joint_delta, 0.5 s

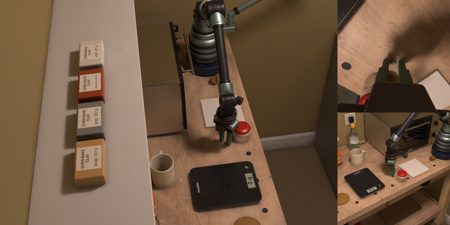R joints 0 51 83 54 48, 459 -3 15, -13 0 -99, -74 -66 10, 19. Camera 1616 -227 1358, -70 2 -71, 10 99 -8

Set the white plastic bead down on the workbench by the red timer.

R499462501537501503
